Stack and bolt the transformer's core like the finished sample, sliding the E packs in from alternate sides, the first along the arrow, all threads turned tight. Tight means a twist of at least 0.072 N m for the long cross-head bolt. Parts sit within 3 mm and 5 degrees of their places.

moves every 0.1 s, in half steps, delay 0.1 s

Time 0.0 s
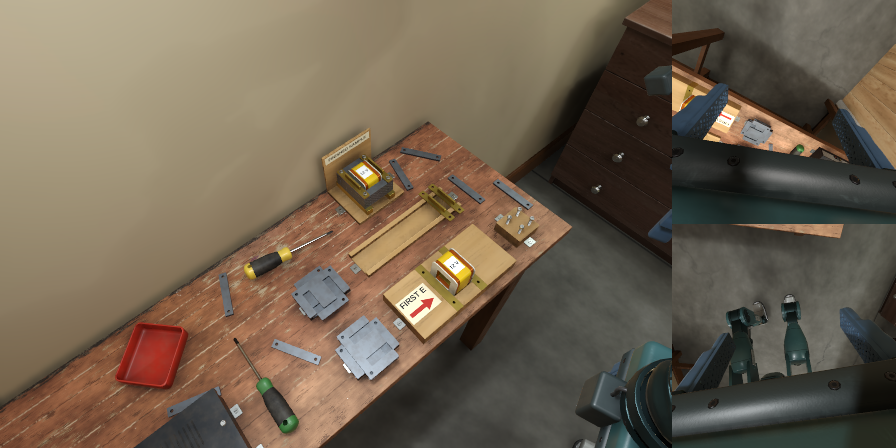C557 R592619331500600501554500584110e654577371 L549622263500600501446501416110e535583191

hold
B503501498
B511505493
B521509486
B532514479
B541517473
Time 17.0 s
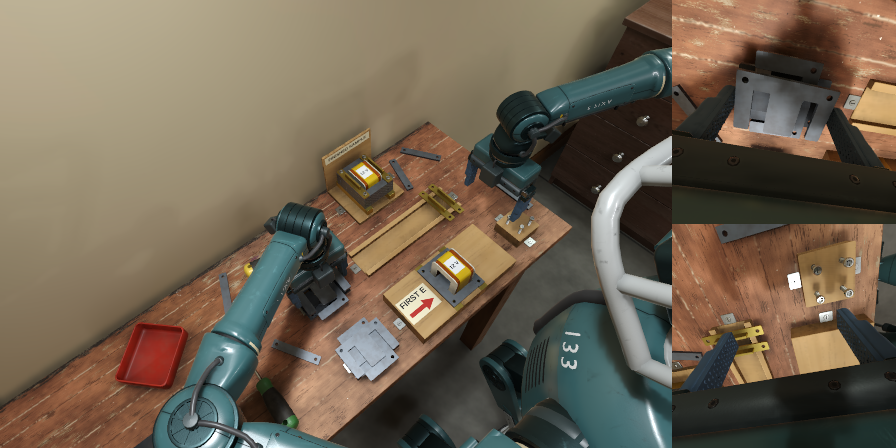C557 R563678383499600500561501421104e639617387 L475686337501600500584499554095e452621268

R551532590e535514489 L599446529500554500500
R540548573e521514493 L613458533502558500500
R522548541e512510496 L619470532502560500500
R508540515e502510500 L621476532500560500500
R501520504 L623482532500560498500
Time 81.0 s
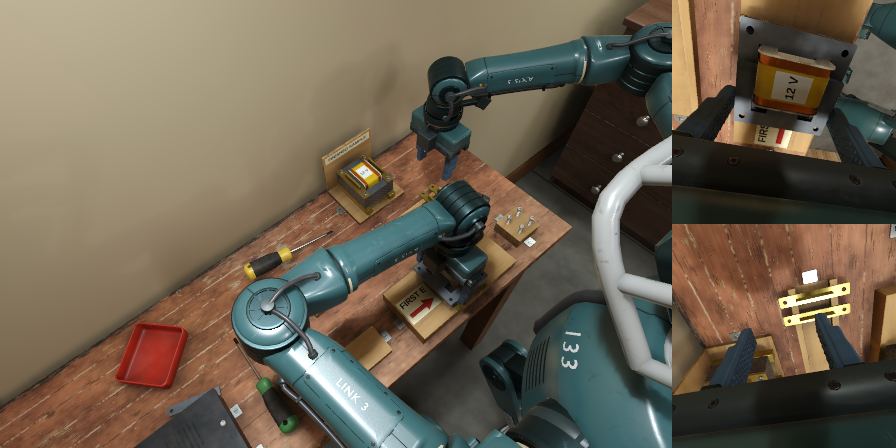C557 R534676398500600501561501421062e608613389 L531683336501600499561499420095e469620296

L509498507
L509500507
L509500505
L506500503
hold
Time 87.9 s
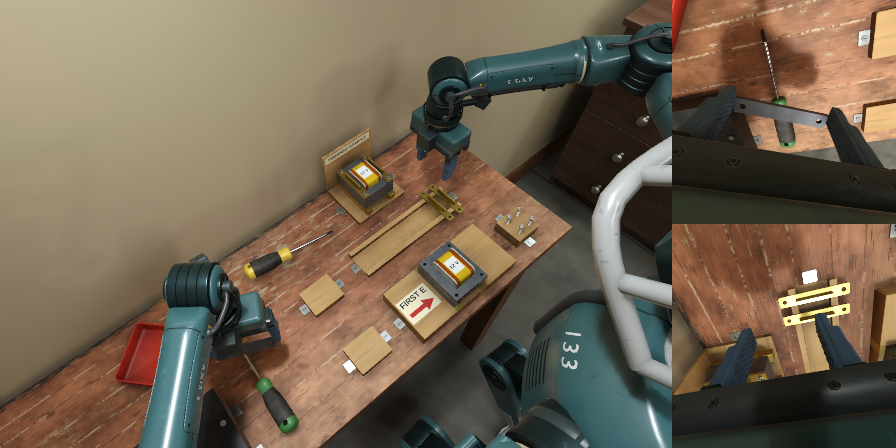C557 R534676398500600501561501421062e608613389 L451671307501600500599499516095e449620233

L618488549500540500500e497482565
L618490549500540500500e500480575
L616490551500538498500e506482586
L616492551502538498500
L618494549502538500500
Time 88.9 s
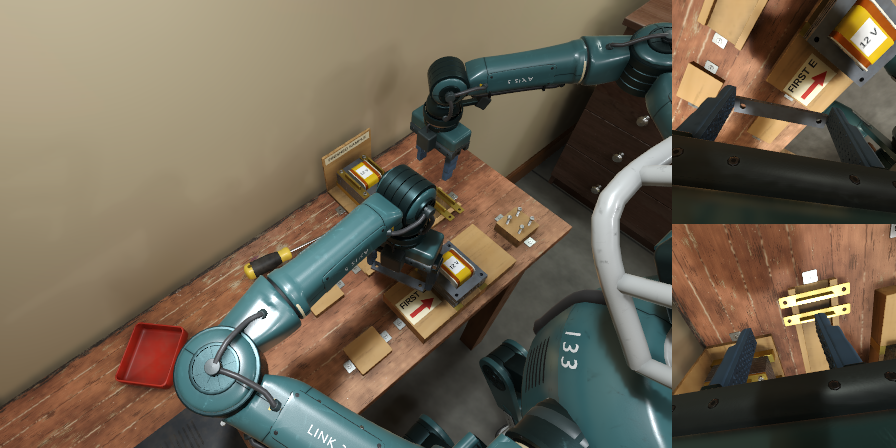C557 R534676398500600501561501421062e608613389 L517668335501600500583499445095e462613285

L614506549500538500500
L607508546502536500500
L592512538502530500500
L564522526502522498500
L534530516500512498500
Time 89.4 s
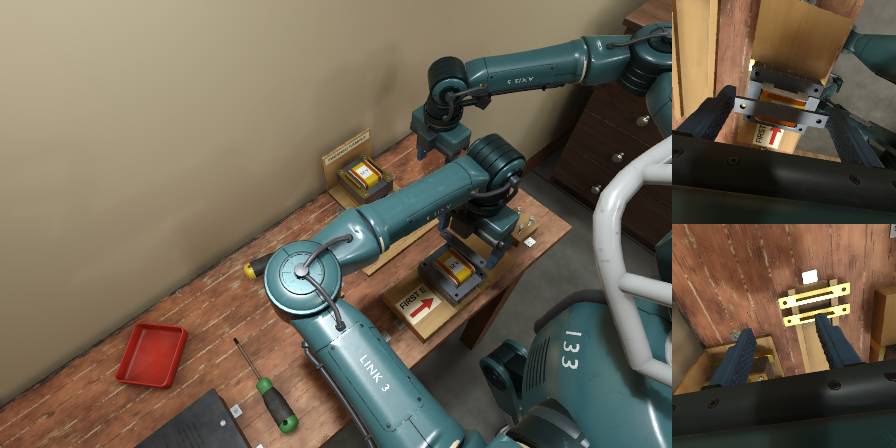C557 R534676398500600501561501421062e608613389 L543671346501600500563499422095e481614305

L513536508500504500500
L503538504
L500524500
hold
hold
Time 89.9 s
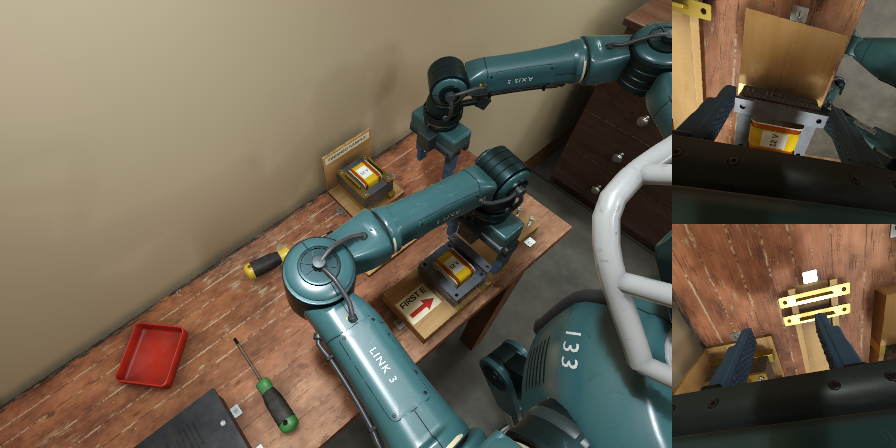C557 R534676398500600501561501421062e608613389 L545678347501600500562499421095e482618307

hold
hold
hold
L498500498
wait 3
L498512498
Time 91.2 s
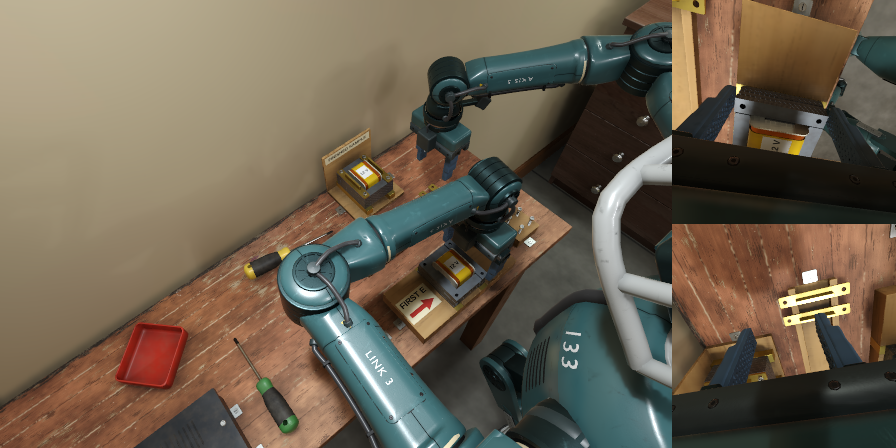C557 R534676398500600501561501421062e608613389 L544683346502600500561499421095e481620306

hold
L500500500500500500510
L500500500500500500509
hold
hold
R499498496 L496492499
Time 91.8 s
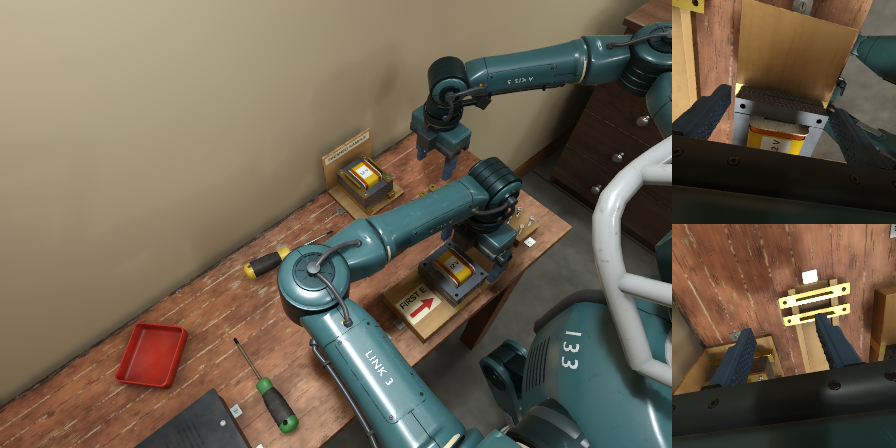C557 R534676398500600501561501421062e608613389 L543683346502600500561499421104e480620306

R500492488 L489476493
R500504468 L467468480500500500460
R501532445 L438468462500500500460
R502550443 L412474447500512500460
R501548462 L399482439500534500468
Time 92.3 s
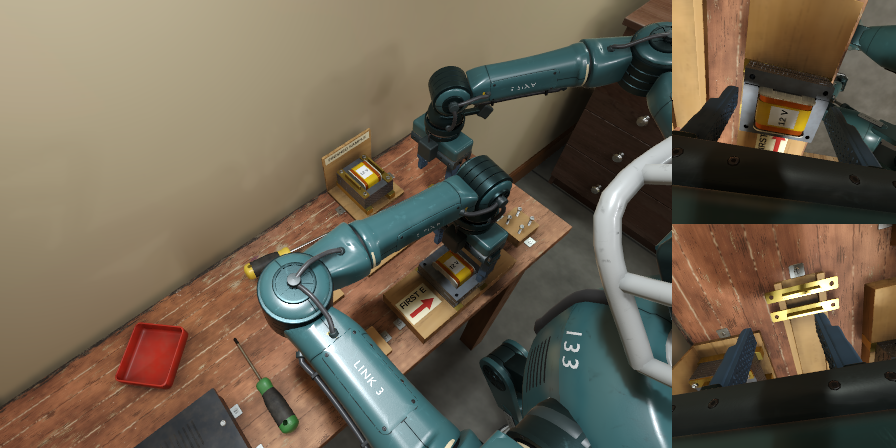C557 R534680390500600501561501421062e608614390 L533676340502600500560499420082e469617295

R499534480 L394488436500550500500
R501516492 L394494434500558500500e433502390
L394498434498560500500e442506385
R500500500 L392500434498560500500e453508379
L392504434500560500500
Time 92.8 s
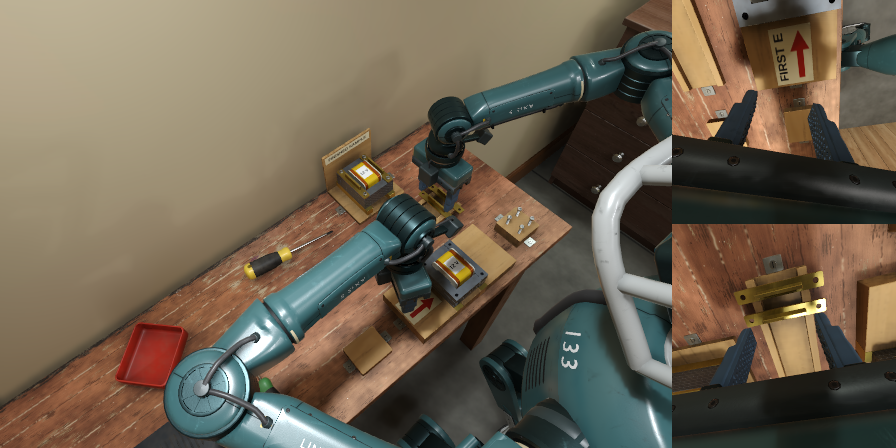C557 R534686386500600501561501421062e607616390 L504674322502600501515500401054e451618264

L394506434500560500500
L394508436500560500500
L394510436500560500500
L394514436500560500500
L394518436500560500500e515510405
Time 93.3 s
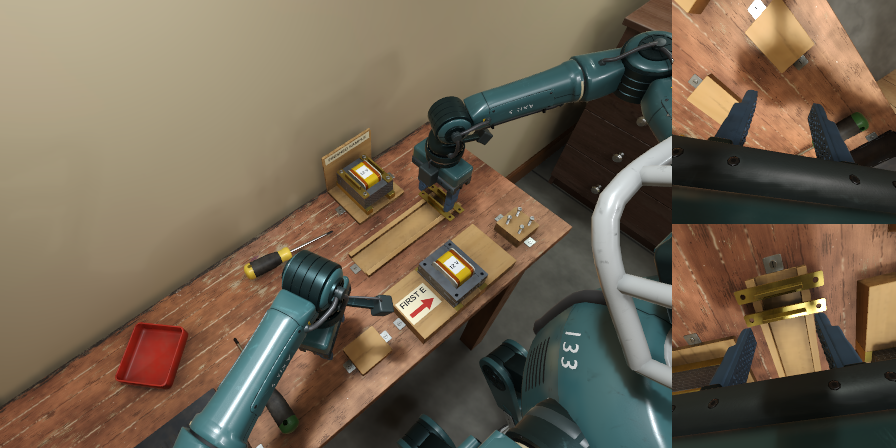C557 R534686386500600501561501421062e607616390 L475676304502600501460502408054e449623231

L401526441500558500500e520508421
L412532447500554502500e519506435
L434534460500542502500
L465532479500526500500
L487526492500514500500
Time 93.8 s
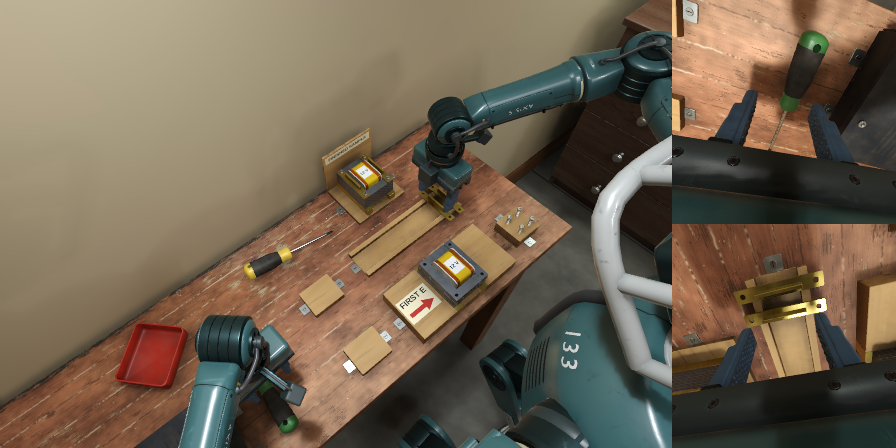C557 R534686386500600501561501421062e607616390 L452684290502600500423502436054e453625215

L496512499
hold
hold
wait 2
L502500502
R498500502
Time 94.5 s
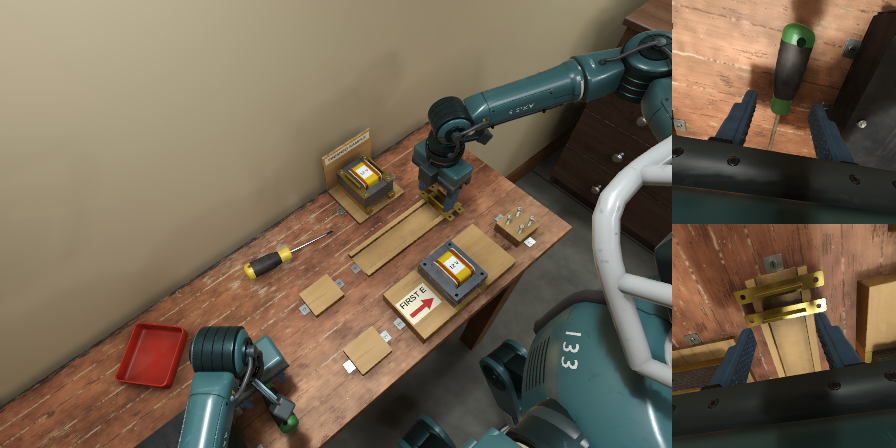C557 R534686386500600501561501421062e607616390 L452686289502600500421502439054e453626215

hold
hold
hold
R504514499
R506530499
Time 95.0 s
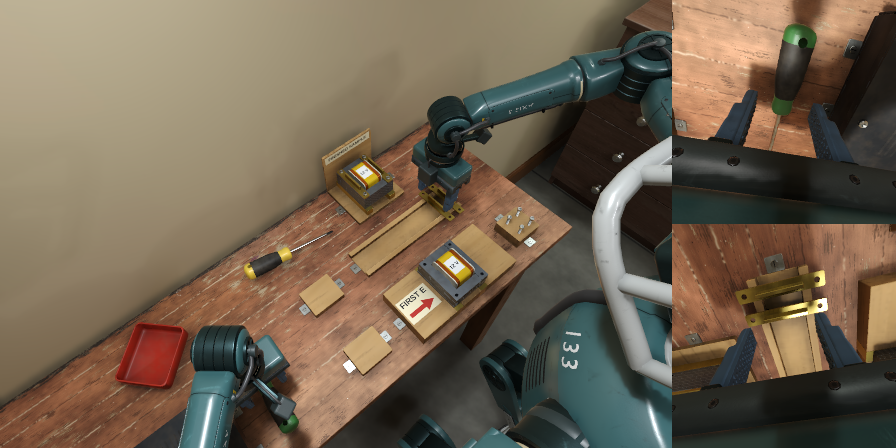C557 R534687386500600501561501421062e607617390 L452686289502600500421502439054e453626215

R506532499
R502526500
R500514500
R500504500500500500478
hold
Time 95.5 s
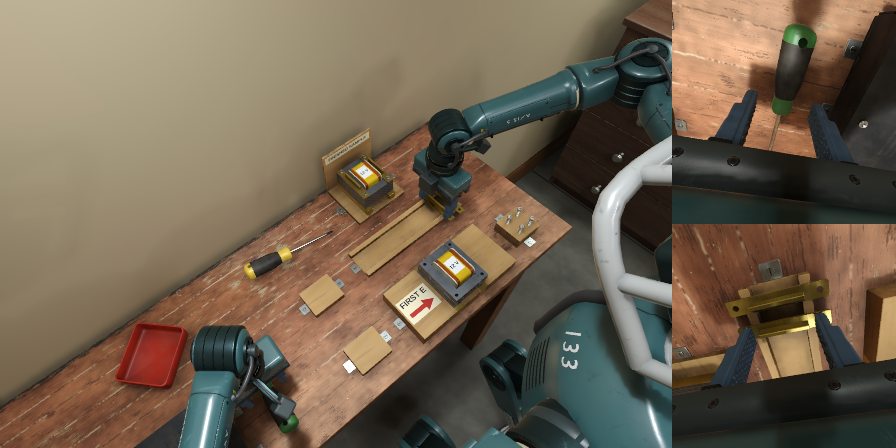C557 R535693386500600501561501421062e607619390 L452686289502600500421502439054e453626215

hold
R500500500
hold
hold
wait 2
R500496500
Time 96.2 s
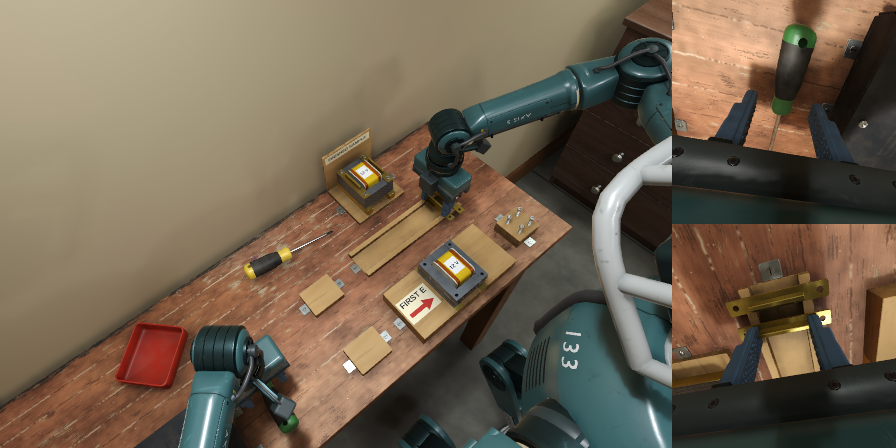C557 R535693386500600501561501421049e607619390 L452686289502600500421502439054e453626215

R499480496
R499456490e504472497
R495434464
R489420435
R485426407
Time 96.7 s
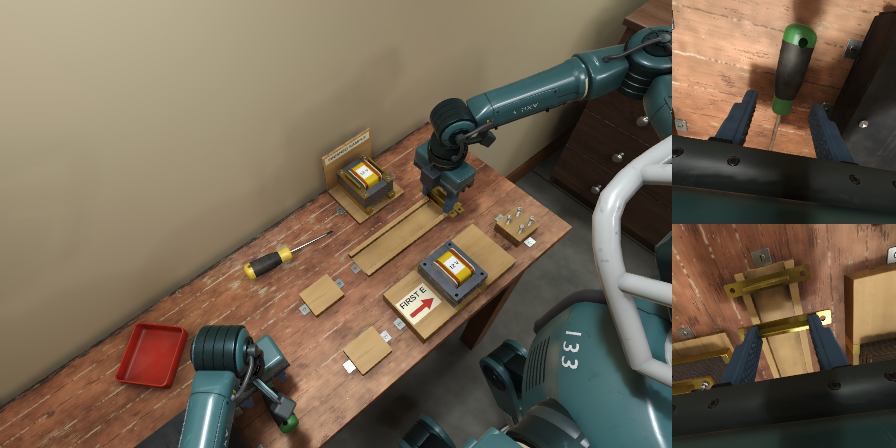C557 R534679378499600502561502421049e607612389 L452686289502600500421502439054e453626215

R485442387
R483458377
R481472373e436468476
R482494379e428478471
R486512393e432490473
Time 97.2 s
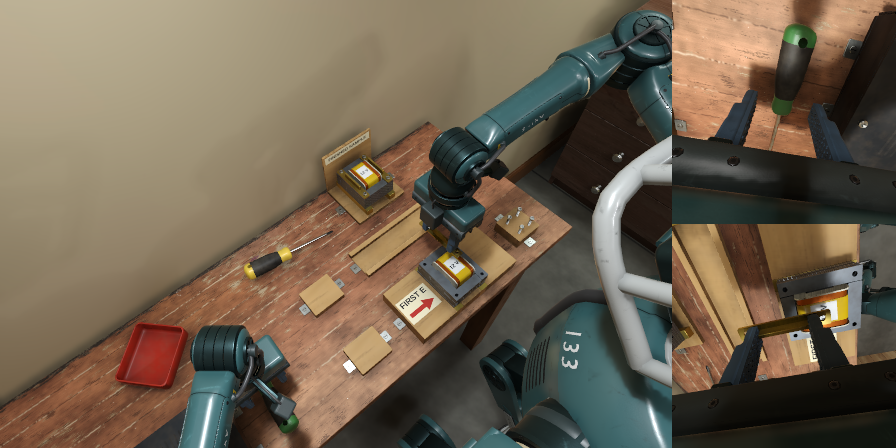C557 R529669345500600502561502421049e591603383 L452686289502600500421502439054e453626215

R492526428e449506481
R495532464498500500500e470512490
R498522488
R500508498
hold
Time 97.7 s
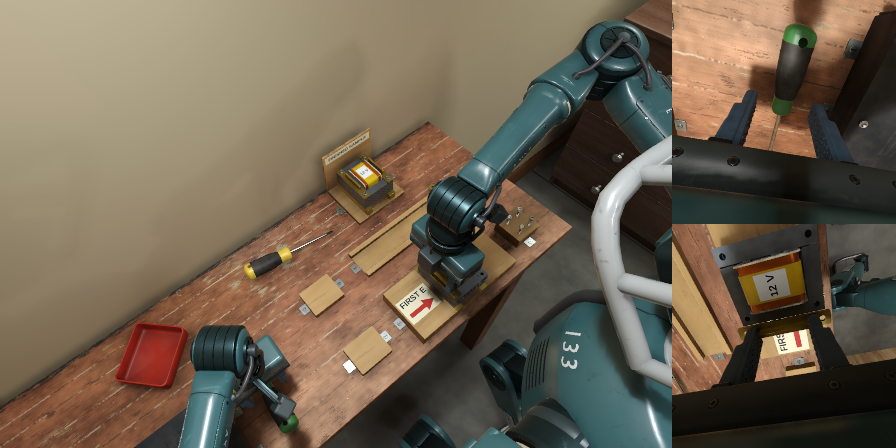C557 R527675335500600501561501421049e584605381 L452686289502600500421502439054e453626215

hold
R503512504
R505522507
R505520507
R504514503
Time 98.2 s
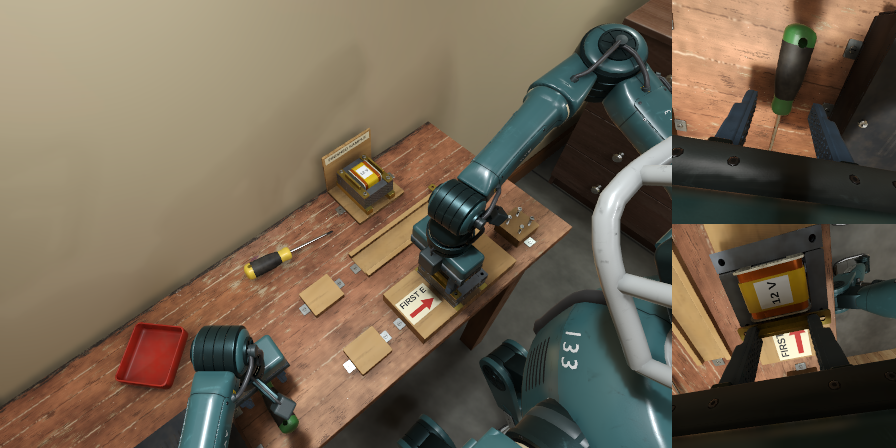C557 R528679336500600501561501421049e584607382 L452686289502600500421502439054e453626215

hold
R502502502
hold
R500500500
R500500500500500500513
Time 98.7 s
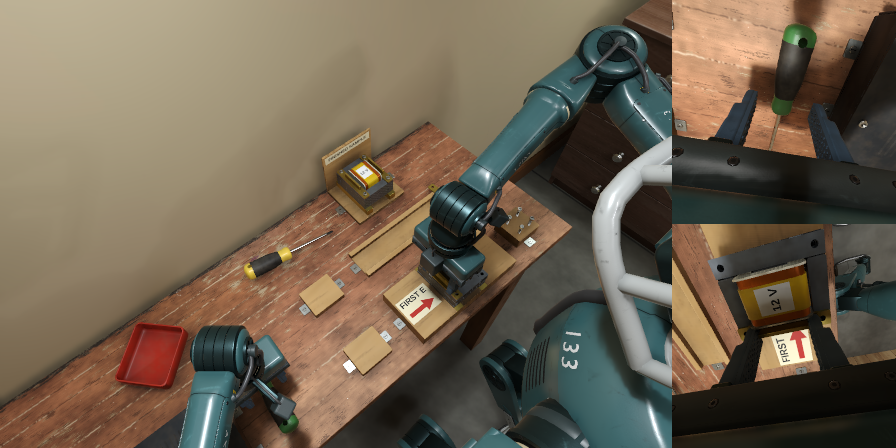C557 R529680336500600501561501421049e585607382 L452686289502600500421502439054e453626215

hold
hold
hold
R500496500
R501478504
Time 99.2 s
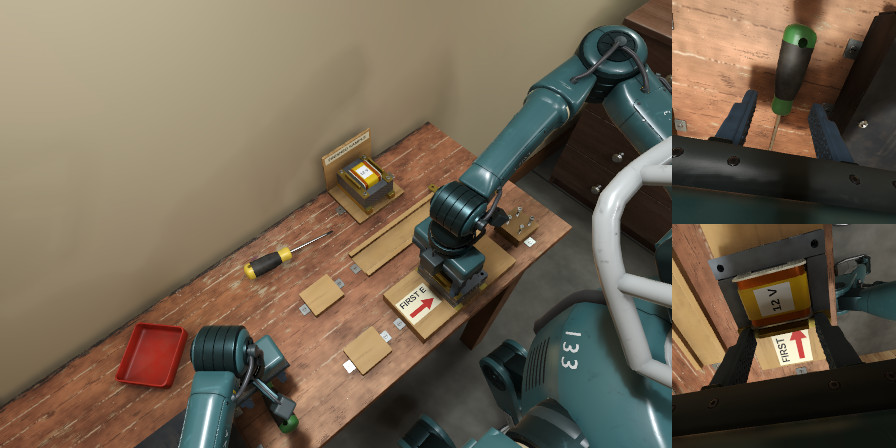C557 R529679336500600501561501421062e585607382 L452686289502600500421502439054e453626215

R502460516
R511456553
R521464592
R526486620
R527510627
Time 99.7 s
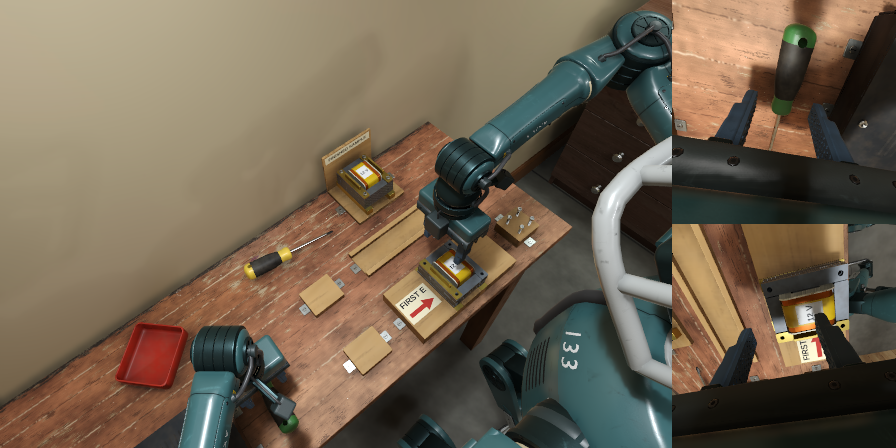C557 R533670354499600501561501421062e600605386 L452686289502600500421502439054e453626215

R528528629e569522517
R527538626
R526546616
R522550600
R513544567
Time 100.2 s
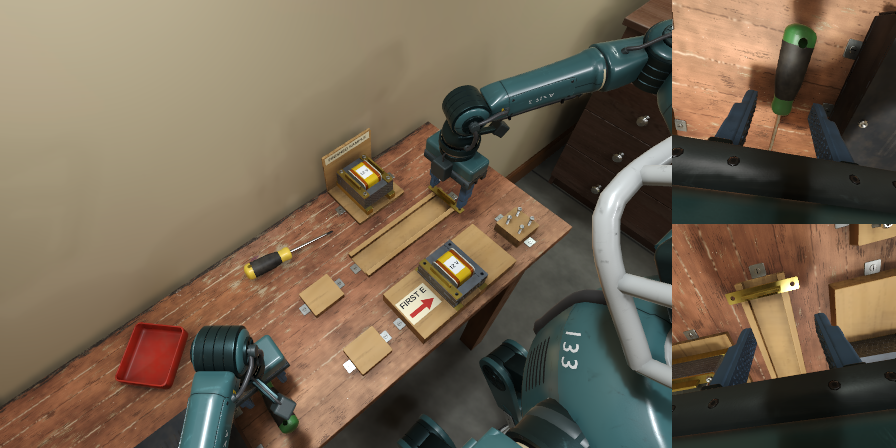C557 R540681387500600500561500421062e614614390 L452686289502600500421502439054e453626215

R507536533
R502520512
hold
hold
hold
hold
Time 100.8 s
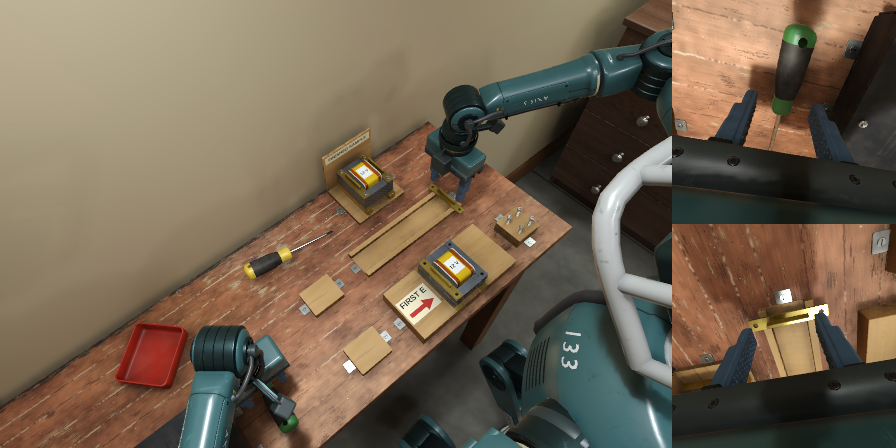C557 R541686392500600501561501421062e614616390 L452686289502600500421502439054e453626215

hold
hold
R500500498
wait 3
R504514499
R506528497
R504532497500500502500
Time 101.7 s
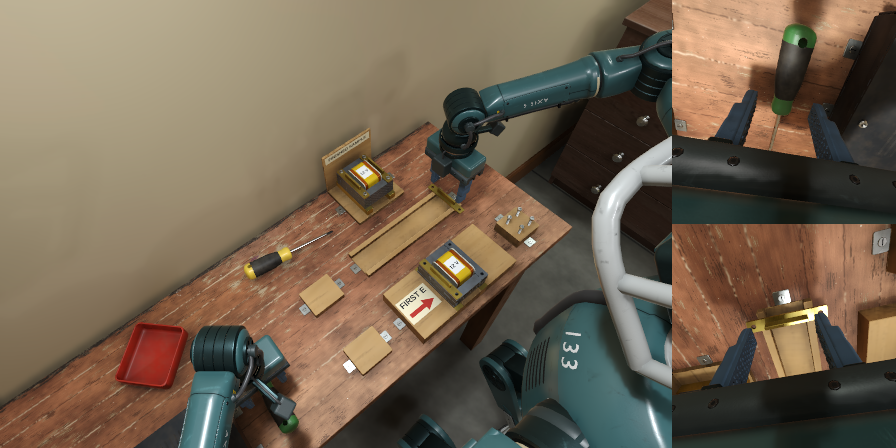C557 R542689391500600501561501421062e615617391 L452686289502600500421502439054e453626215

R502526498
R502516500
R500504500500500500478
R500500500
hold
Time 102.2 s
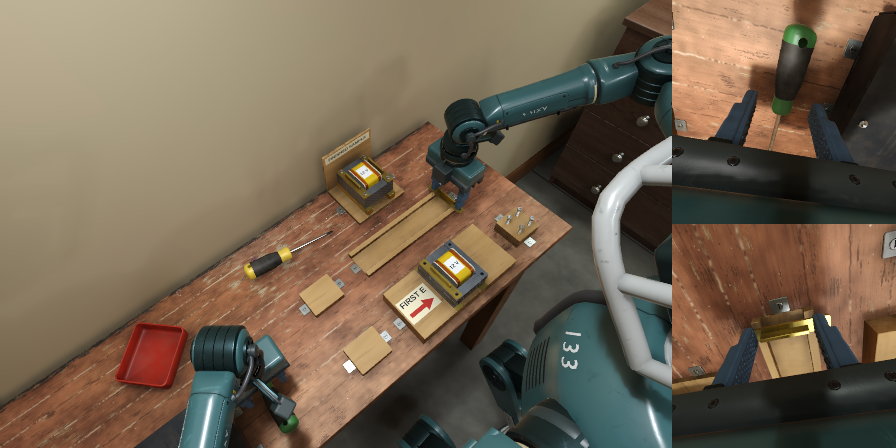C557 R542692391499600501561502421050e615619391 L452686289502600500421502439054e453626215

hold
R500496500
R501478494
R502458484
R502440451e503464496
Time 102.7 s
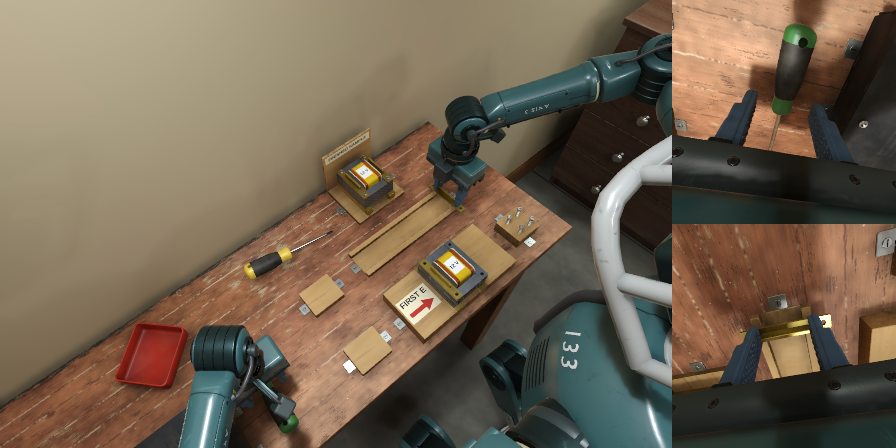C557 R542688389499600501561502421049e616617391 L452686289502600500421502439054e453626215

R503434415e499458494
R505440388502500498500e489460493
R508452378e477466493
R508468378e467470492
R507482386e458476491
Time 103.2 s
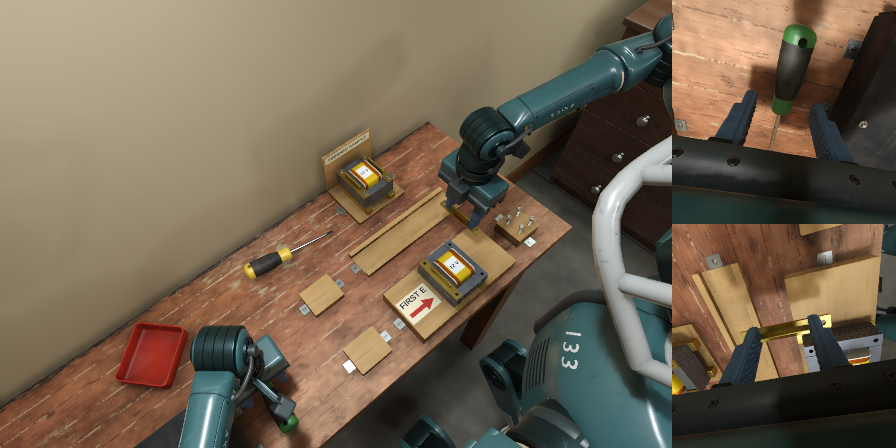C557 R543673360499600502561502421049e611607389 L452686289502600500421502439054e453626215

R503500421
R502514455
R501514480
hold
hold
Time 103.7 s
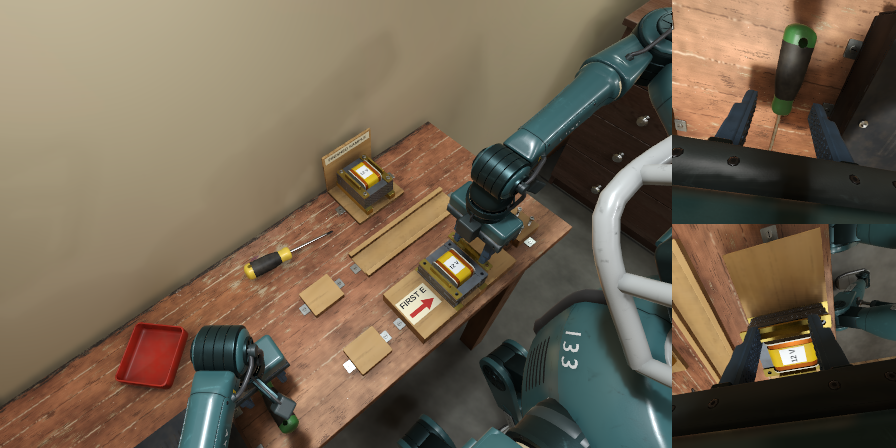C557 R544675348500600502561502421049e605606388 L452686289502600500421502439054e453626215

hold
hold
hold
R500500502
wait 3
R495512495498500500500
R493522491
R493520493
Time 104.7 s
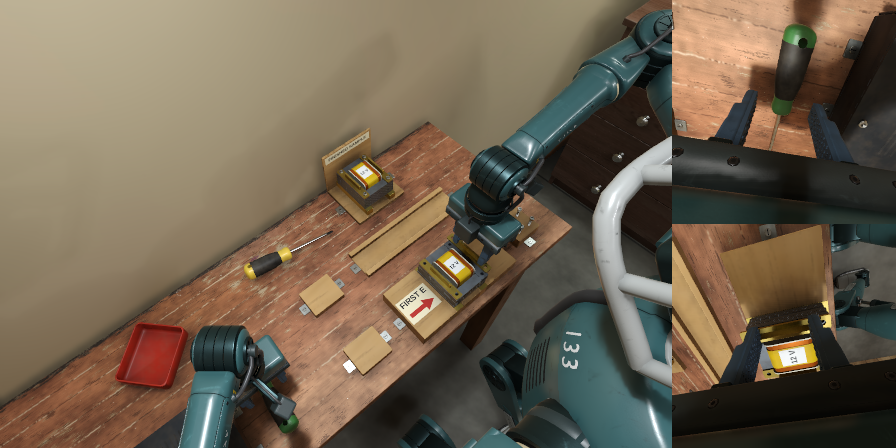C557 R543677347500600501561501421049e604607388 L452686289502600500421502439054e453626215

R495514495
hold
R500502500
hold
hold
R500500500500500500513
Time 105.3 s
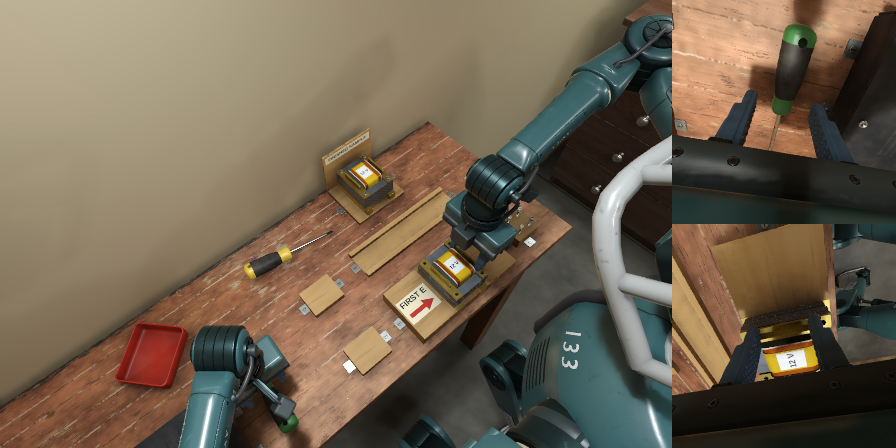C557 R543679347499600501561501421049e603608388 L452686289502600500421502439054e453626215

hold
hold
hold
R502494502500494500500
R507484507500484500500
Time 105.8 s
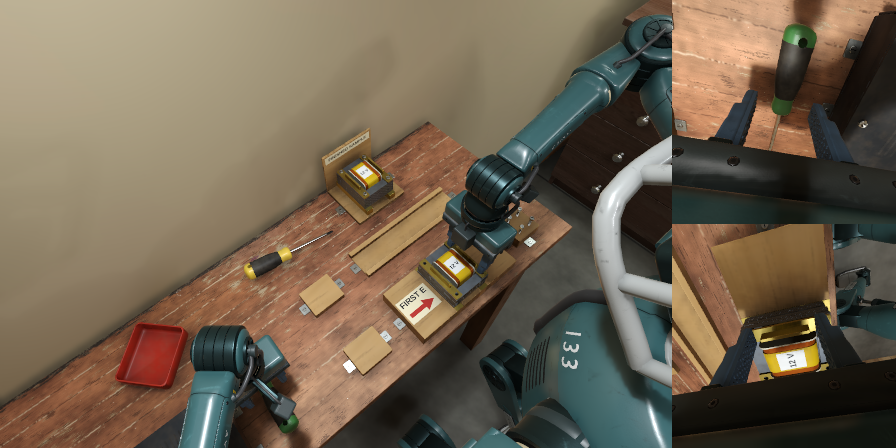C557 R543679347499600501563501422062e603608388 L452686289502600500421502439054e453626215

R519480520500464500460
R535482536500438500500
R547488548500418500500e575506506
R554494555500406500500e585512503
R556500557500402500500e587518498
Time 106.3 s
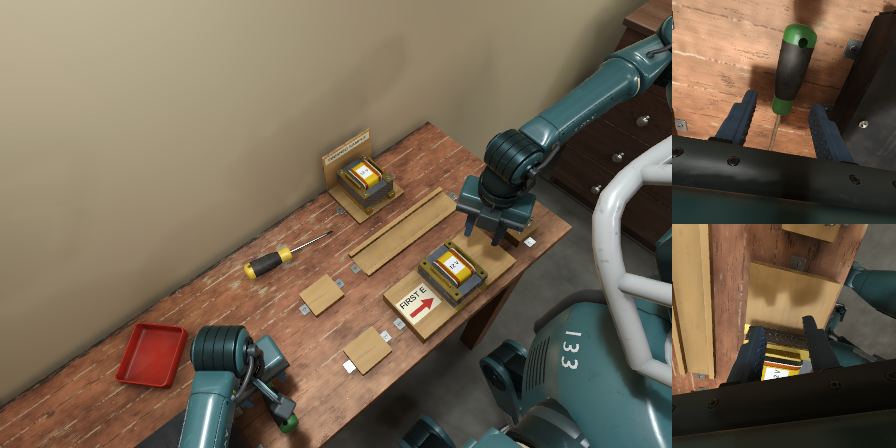C557 R553675357499600500596501472030e620609389 L452686289502600500421502439054e453626215

R556506559502400500500e582520493
R554510555502404500500e577520490
R549514550502412498500
R537520537502430498500
R521524521502456500500
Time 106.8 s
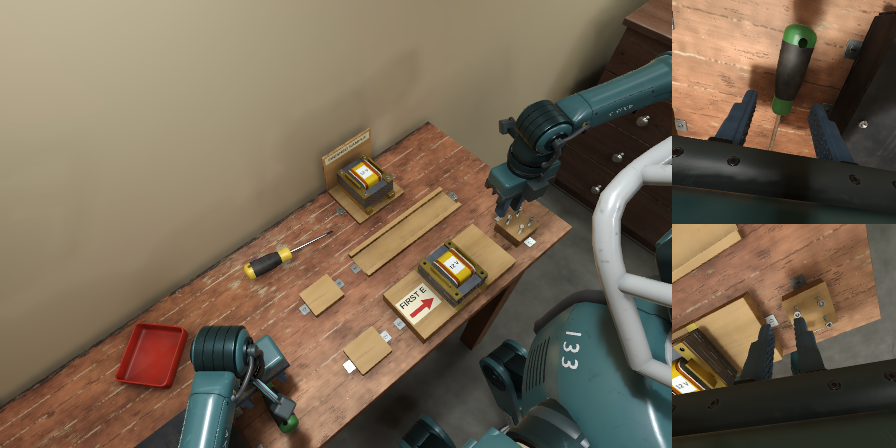C557 R567678371500600501585500552022e639615387 L452686289502600500421502439054e453626215

R509518509500478500500
R502508502500490500500
hold
hold
R500512498
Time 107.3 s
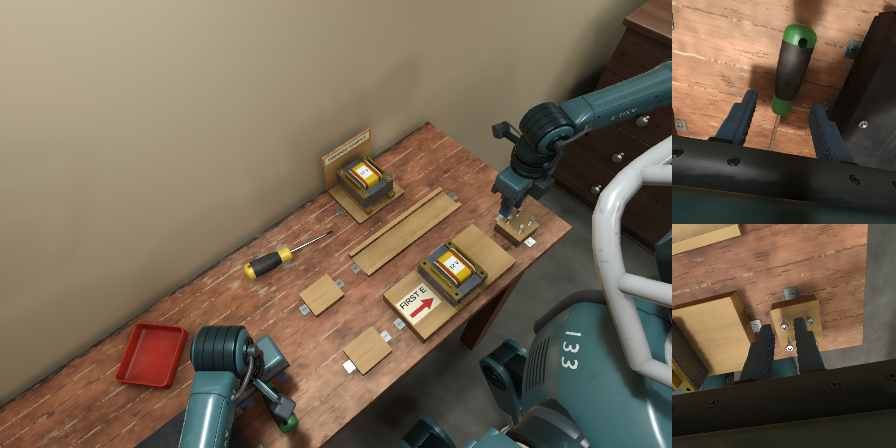C557 R568681372499600501579500561022e641617386 L452686289502600500421502439054e453626215

R499522496500502498500
R499524496
R500522498
R500514500
R500504500500500500478
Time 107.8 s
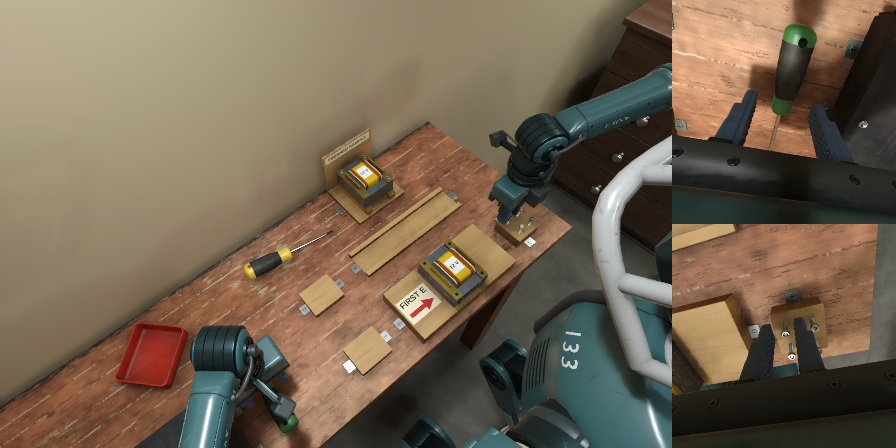C557 R568686371500600501579499561022e640619387 L452686289502600500421502439054e453626215

hold
hold
hold
R500496500
R500480500
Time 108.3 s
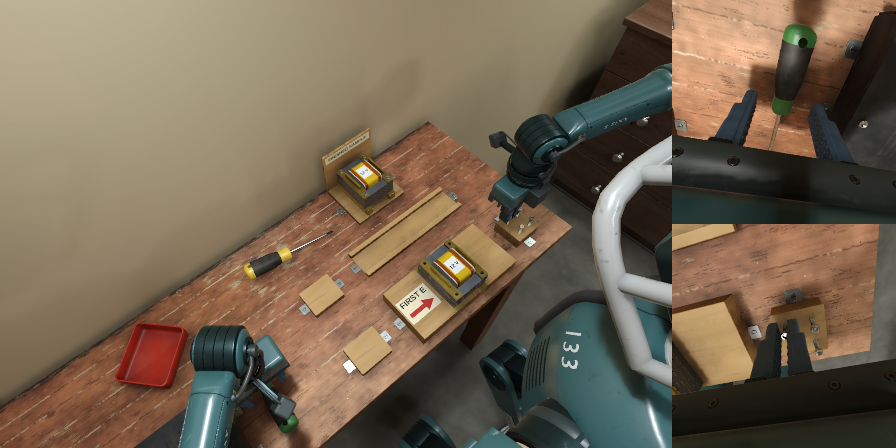C557 R568686371500600501579499561008e640619387 L452686289502600500421502439054e453626215

R502462500
R500448500
R496440499e499470496
R478440489
R455446478
